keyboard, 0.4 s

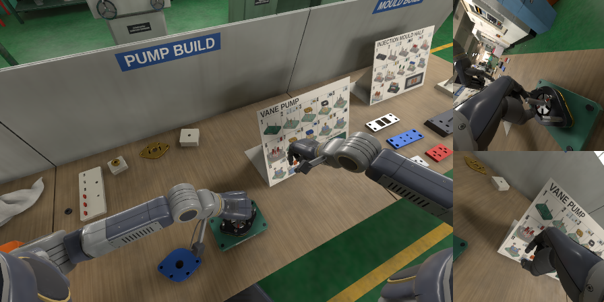R 221 554 355, 0 100 0, -39 0 92, 5, tips 15 32 124, 16 62 126, 6 43 74, -10 41 66, -21 39 60. L 41 626 227, 12 94 32, -99 11 5, 5, tips 15 -32 124, 15 -62 126, 6 -43 74, -10 -40 66, -21 -39 59. Base. Head 0 53. Camera 706, 0 80 60, 100 0 0

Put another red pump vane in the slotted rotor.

R> x1 L> a32 r55 w5 k1 q2
